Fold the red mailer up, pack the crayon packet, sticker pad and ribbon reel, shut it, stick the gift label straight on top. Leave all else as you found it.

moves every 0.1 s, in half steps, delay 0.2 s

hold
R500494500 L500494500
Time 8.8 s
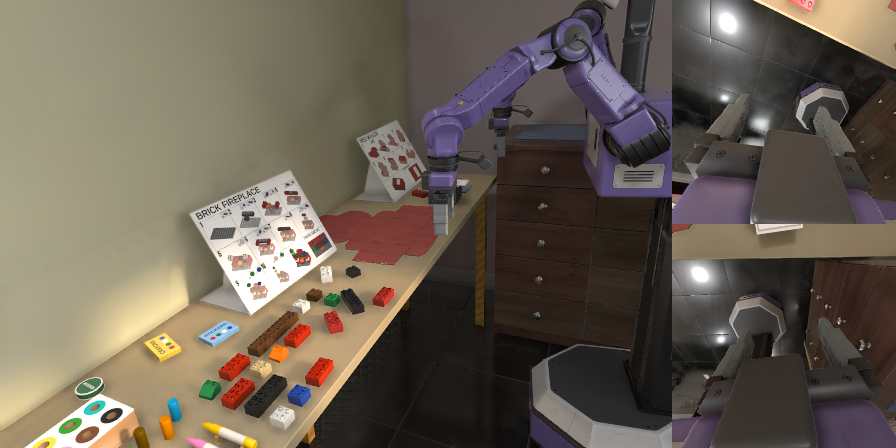C521 R643606673500600500534500594094e686500623 L552601499500600500534500594094e624511524

R500482500e500482500 L500480500e500482500
R500466500e500466500 L500466500e500466500
R500460500e498456501 L500460500e498458499
R500468500e498466501 L502468501e498466499
hold
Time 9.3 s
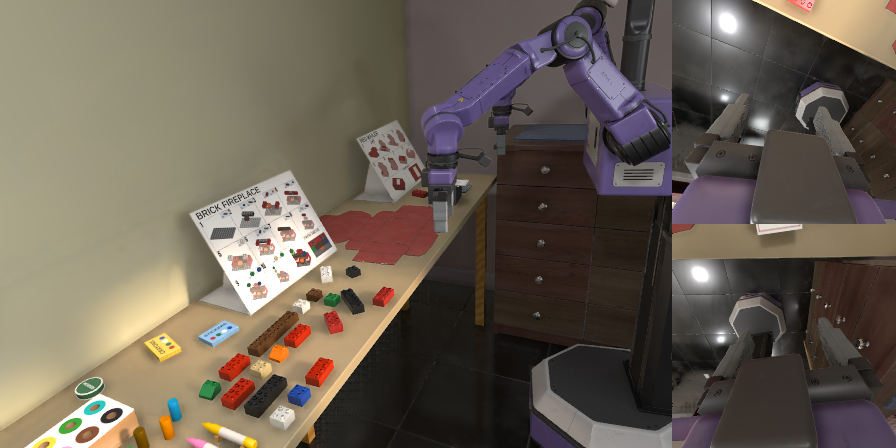C521 R643604673500600500534500594094e687498623 L552599499500600500534500594094e624509524

R500494500
hold
hold
hold
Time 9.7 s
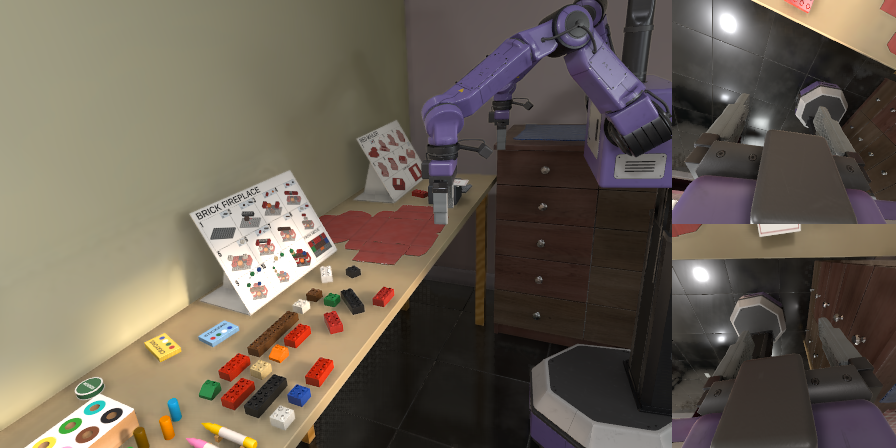C521 R643600673500600500534500594094e686493623 L552595499500600500534500594094e624504524

B504500500
B514500500
B529500500
B543500500
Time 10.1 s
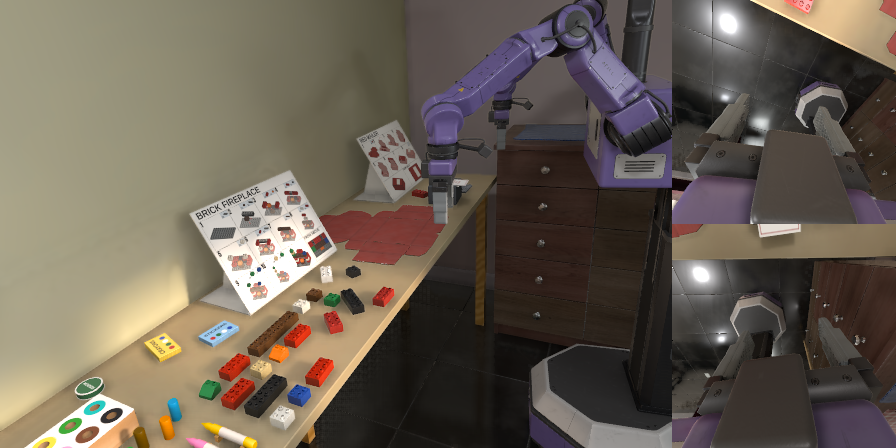C521 R643600674500600500534500594094e686493623 L551594499500600500534500594094e623504524

B553500500
B558500500
B558500500
L502498499 B554500500
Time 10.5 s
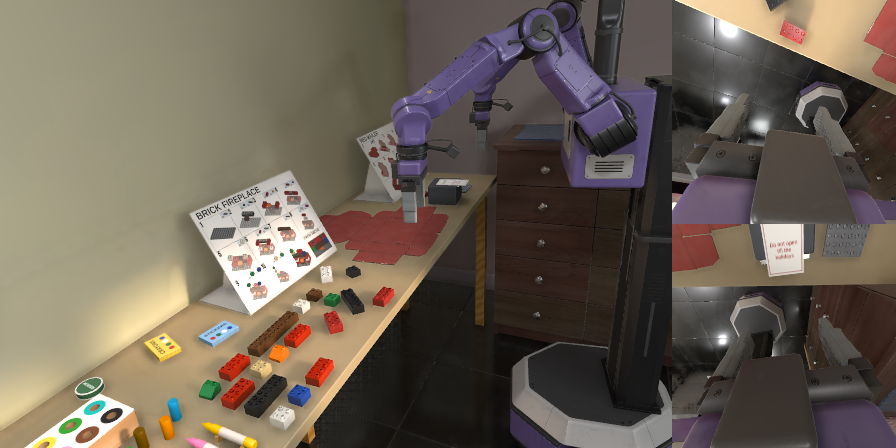C521 R624600680500600500534500594094e670493629 L533595506500600500534500594094e608504530

B545500500
B533500500
B518500500
hold
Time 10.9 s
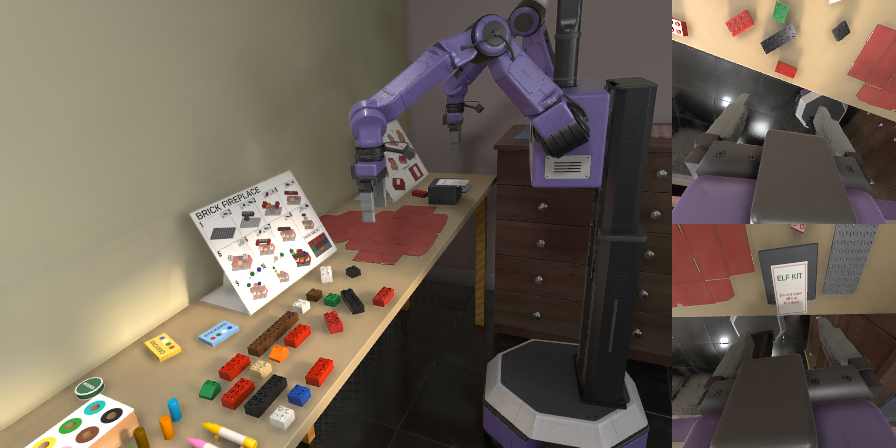C521 R603600688500600500534500594094e649493637 L512595514500600500534500594094e586504538

hold
hold
hold
hold
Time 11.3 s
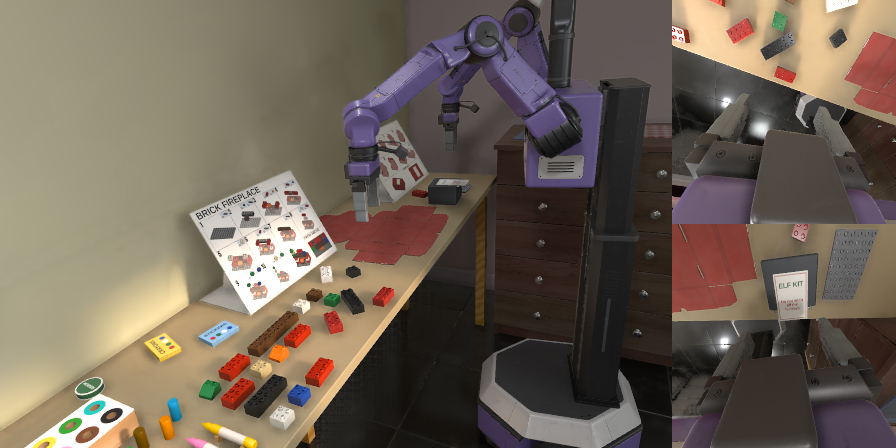C521 R602600689500600500534500594094e644494638 L510594514500600500534500594094e582504539

hold
L501504502501502498500
L507512512499508496500
L511530528499516489500e488510499
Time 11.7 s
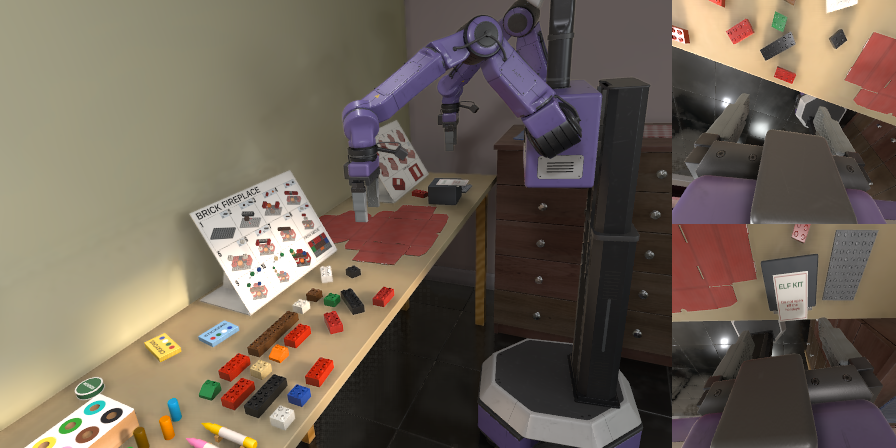C521 R601600689500600500534500594094e645493638 L509595514500600500535500594094e582504539

L516552548499526483500e480516498
L521570566499536475500e471524494
L531584583498548470500e464532496
L539594598499558466500e458540494
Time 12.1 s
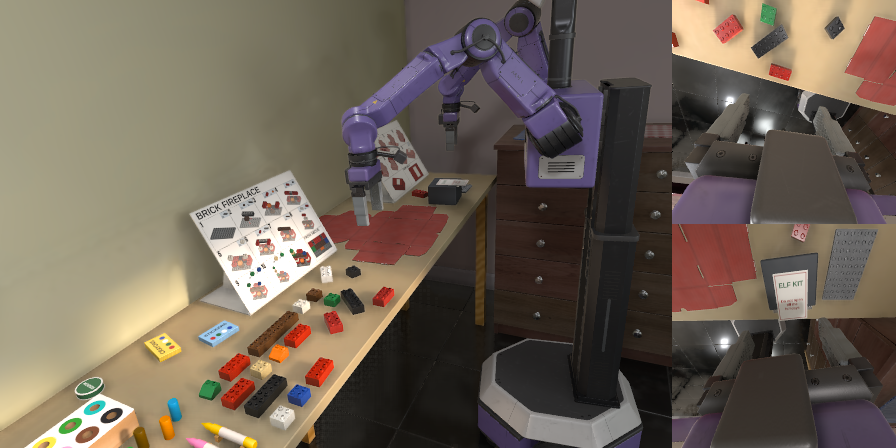C521 R601600689500600500534500594094e645493638 L512600519506600499543498590094e580506539

L546598611501566467500e456546494
L551598622505572466500e453552491
L554594632509578469500e453558491
L555586638512580472500e451562488
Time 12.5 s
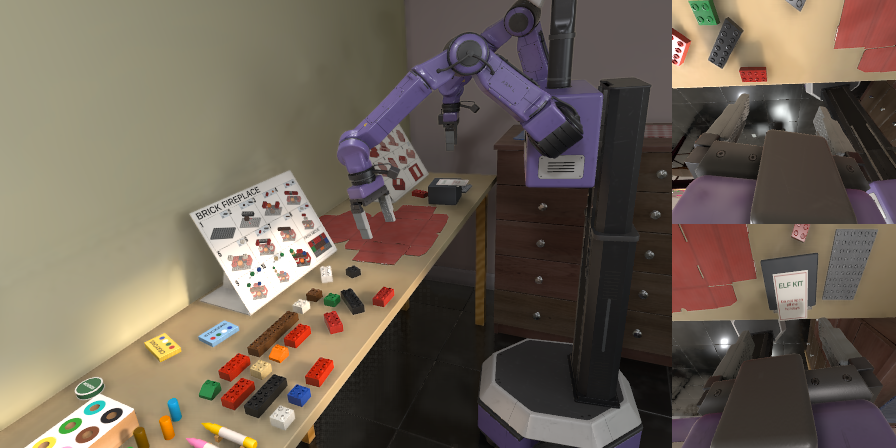C521 R601600689500600500534500594094e644493638 L518615535523597493569489572094e574512539

L552574641516582480500e454566487
L545560643521582485500e457568484
L536544645525578492500e460568480
L524526644527574499500e464568480
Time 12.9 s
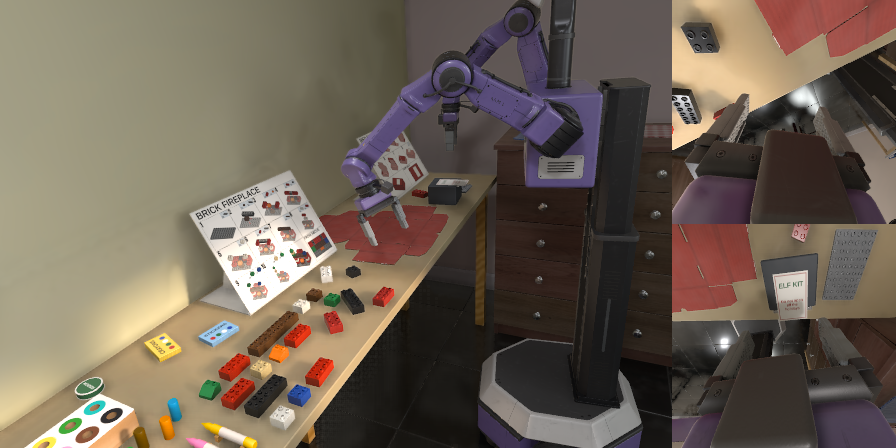C521 R601600689500600500534500594094e645493638 L527629557533593486590473534094e566521537

L511510638529566506500e469566477
L499496630532558511500e474564476
L485482618533550516500e476564475
L475470605532540519500e481558472
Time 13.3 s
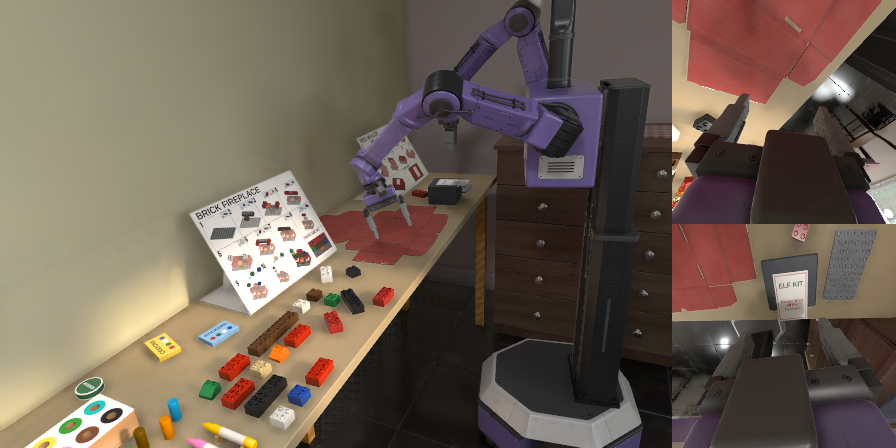C521 R601600689500600500534500594094e645494638 L531634580529595486595470491094e560532535

L467462588529532523500e485552473
L460458574527524522500e491542474
L459458557525518522500e492536477
L460460545522512519500e493534479
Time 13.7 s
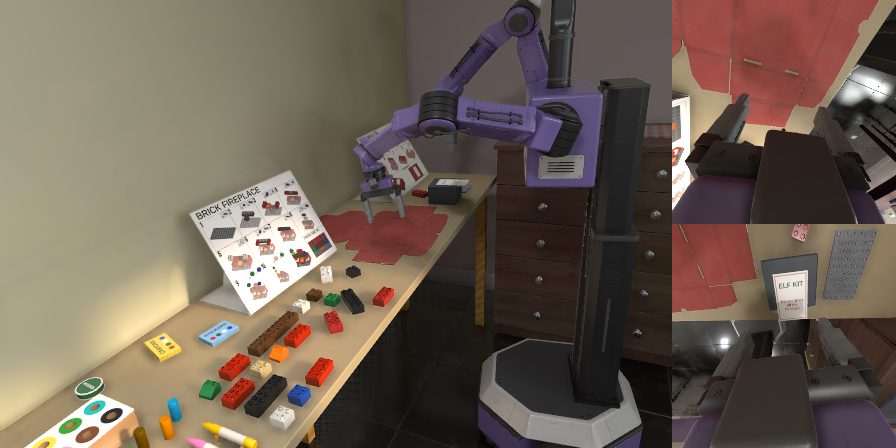C521 R601600689500600500534500594094e645493638 L527629596517599497592483465094e557542531

L465466530516508517500e495528482
L472474519511504511500e497520487
L483484510506502508500e498512491
L490492506
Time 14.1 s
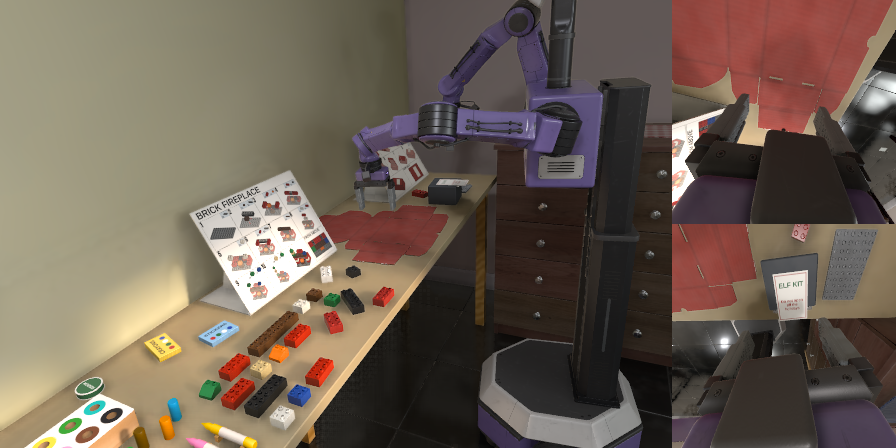C521 R601600689500600500534500594094e644493638 L521623603507599507590497457094e555548528

hold
hold
hold
hold
R501502496499498498500
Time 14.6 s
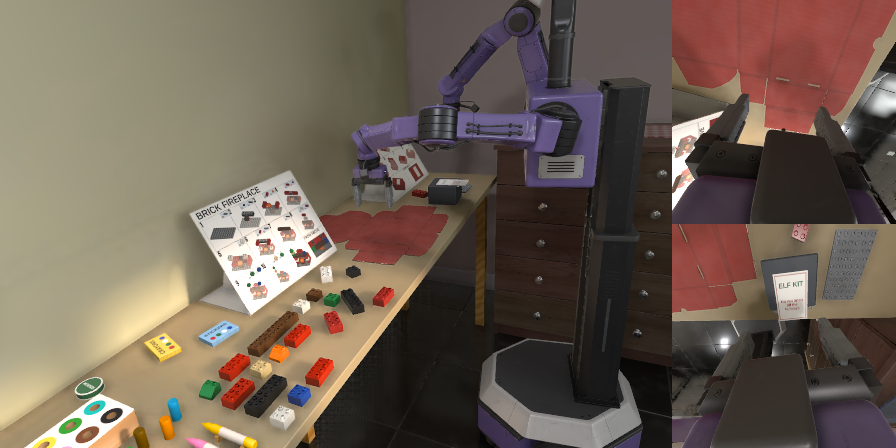C521 R601600689500600500534500594094e644493638 L519622604504599509590500457094e555549527

R506512487496494493500
R514530471492486483500e484504518
R525550449487476473500e474508532
R540568426480464461500e464512548
R553580407474450451500e452520561
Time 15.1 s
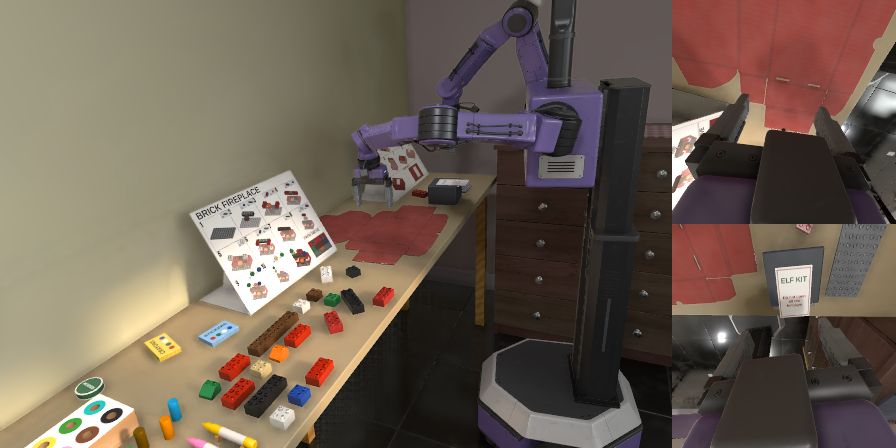C521 R603603686505600498530501595094e643494639 L519622604504599509590500457094e555549527

R568582392468440443500e440530574
R576578384465428440500e432540587
R581568382461420439500e429552596
R579558383459412445500e427566604
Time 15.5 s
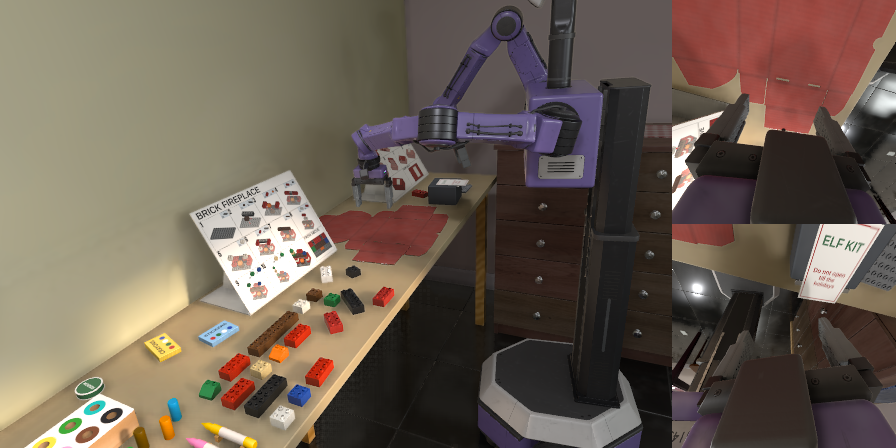C521 R611615671534593489504510599094e636496648 L519622604504599509590500457094e555549527

R566546390459406455500e429582611
R546536397457404469500e437594613
R521530404456408486500e447606616
R489526412456414502500e458618613
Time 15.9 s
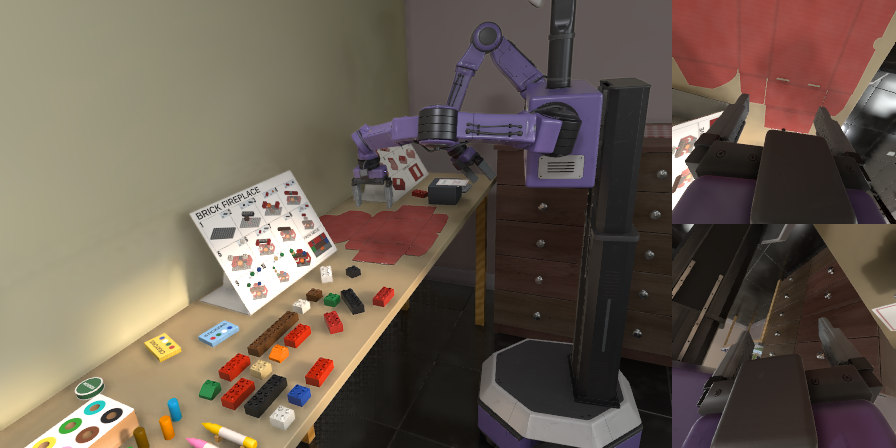C521 R623625652565576495464536586094e625506663 L519622604504599509590500457094e555549527

R459520418459426520500e471624610
R427516426461440535500e485628604
R401508437466456547500e500626596
R382502452472472555500e512626589
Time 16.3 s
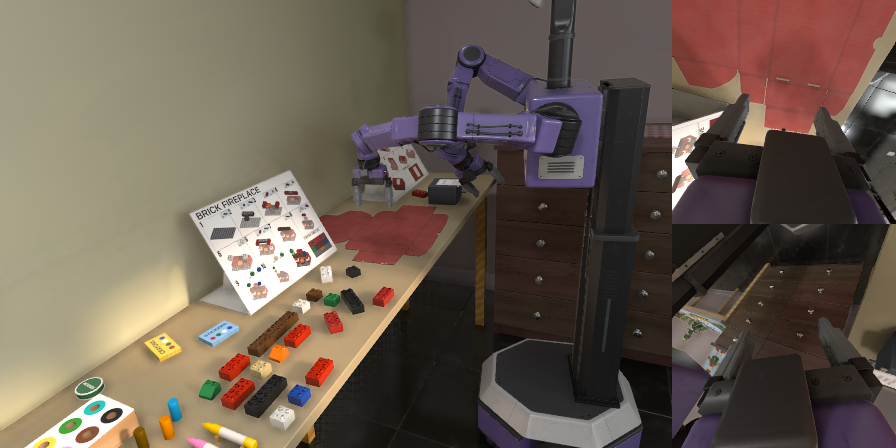C521 R622629638563577509430552549094e617524681 L519622604504599509590500457094e555549527

R371494472477488560500e525618580
R367486494483502560500e534606570
R371482516490512557500e540592559
R383480533496518551500e540578549
